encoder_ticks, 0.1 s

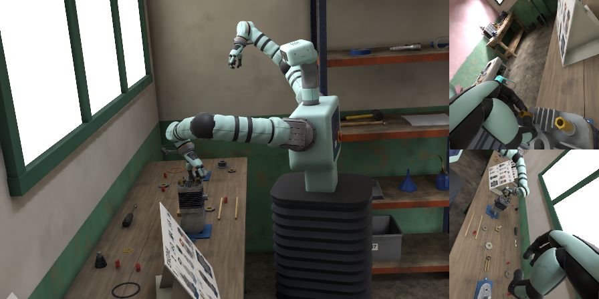R joints 112 84 -71 50 -106 140 64, 440 -439 551, 8 -3 -100, 34 94 0, 12, tips 14 22 91, 14 57 92, 6 36 63. L joints 96 55 -96 92 -110 134 -23, 412 234 221, 0 0 -100, 90 -43 0, 2, tips 15 -29 91, 15 -49 92, 5 -37 62. Torso joints 329. Base. Camera -304 1953 886, 31 -91 -28, -95 -31 -7
3327,3003,1237,2622,847,3644,2780,12,14,22,91,14,57,92,6,36,63,3146,2677,954,3094,801,3570,1789,2,15,-29,91,15,-49,92,5,-37,62,329,0,0,2048

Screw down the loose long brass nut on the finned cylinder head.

3327,3002,1236,2620,847,3645,2778,12,15,21,90,14,57,92,6,36,62,3181,2664,914,3124,768,3559,1698,0,17,-44,81,18,-33,81,5,-37,59,329,0,0,2048
